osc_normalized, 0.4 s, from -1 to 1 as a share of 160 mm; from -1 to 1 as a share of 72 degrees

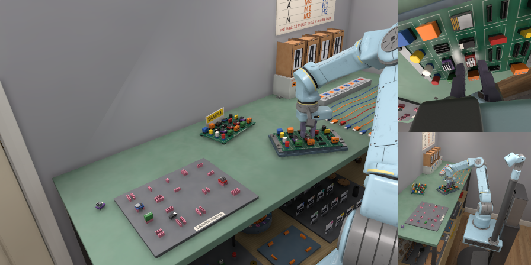R 471 -318 51, 0 0 -100, -54 -84 0, 21. Base. Camera -110 469 577, 75 -47 -47, -57 -82 -8

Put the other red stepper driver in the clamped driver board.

[0.018, 0.458, 0.209, -0.001, -0.002, 0.085, 0.34, 0.000, 0.000, 0.000]
